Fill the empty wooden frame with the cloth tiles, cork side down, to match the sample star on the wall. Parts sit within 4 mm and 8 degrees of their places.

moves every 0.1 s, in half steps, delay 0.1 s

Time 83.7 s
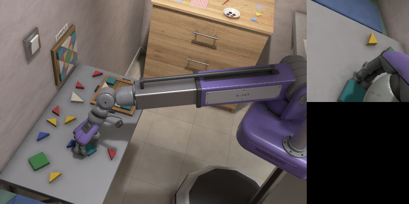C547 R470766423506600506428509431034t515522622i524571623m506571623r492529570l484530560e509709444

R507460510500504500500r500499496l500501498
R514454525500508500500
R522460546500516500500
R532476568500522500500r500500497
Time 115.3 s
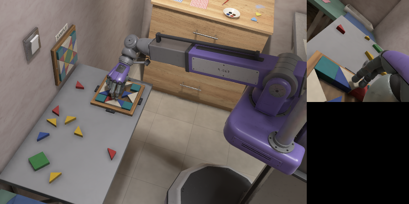C547 R492761494490597477460475412039t515521622i524574623m506574623r491531578l482532570e526713520

R529500514
R529498512
R527498513
R524498512
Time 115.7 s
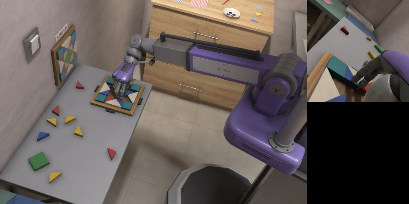C547 R498762497489597477461474412039t515521622i524574623m506574623r491531578l482532570e531714521

R517498510
R512498505
Rt500500499
hold
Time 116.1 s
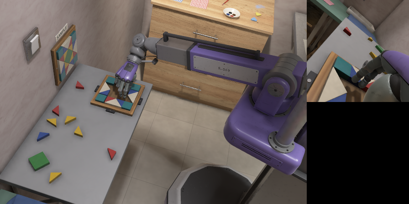C547 R501762498489597477461474412038t515521622i524574623m506574623r491531578l482532570e534714523

hold
hold
R500482500
R495466497500502500500t501501500m500498500
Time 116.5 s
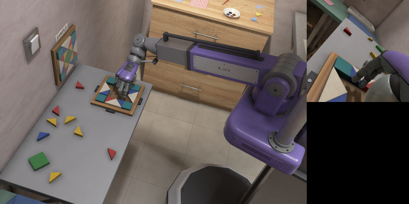C547 R501762498489597477461474412038t515521621i524574623m506574623r491531578l482532570e534714523

R483462490500508500500t501500500i500501500m500499500
R466468483502514501500t501505499i500499500m500498499r500500498
R443480475504524501500t500500501i500500501m500499500r500500499
R428492467506530500500t500502500i500497500
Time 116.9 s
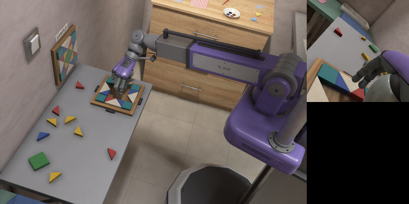C547 R495755496488597479454476414036t516523621i524574623m506573622r491531578l482532570e532708520

R430496468506530500500t500503500i500499500m500498500
R440496474505526503500t499500500i500498499m500499500
R448498478505522503500t500503500i500497500m500499500
R452498479505520503500t500508498i499494499m500496499r500499496l501499498
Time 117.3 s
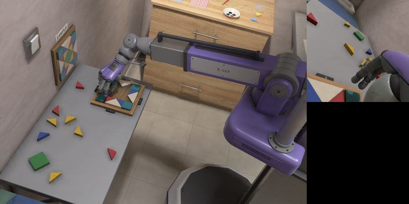C547 R481755490484598486438479424033t515524621i524572623m506571623r491531578l482532570e526706511

R452498479504520501500t501513496i499492499m500494498l501499496
R450498479504522501500t500497500i500502500m500501500r500500501l500500501
R450498477504522501500t499493502
R450498477502522501500l500501502
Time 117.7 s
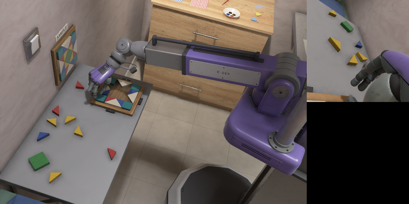C547 R470755486483598491428482433023t516530620i523568622m506568622r492531577l482532568e520706503

R450498477502520501500m500502501l500501502
R452498479504520501500
R452498479504520501500t500499500
R452498477504520501500r500500499
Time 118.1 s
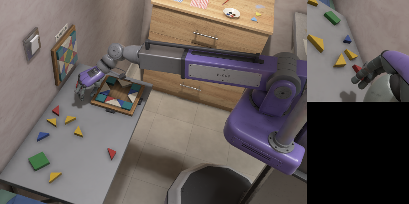C547 R459755481483598496419484444033t515524622i523572623m506572623r492531579l482532571e513705495

R450498479504520499500
R450498479504522499500
R450498477504522499500
R450500477504522499500
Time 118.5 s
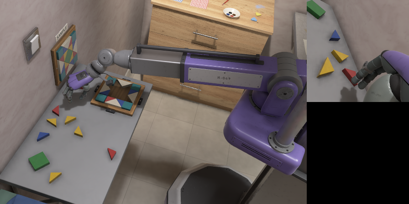C547 R448755477484599502411486457033t515524622i523572623m506572623r492531578l482532571e505705487

R438506472506524498500
R428510469506528498500
R438510472506526498500
R457510481504520499500
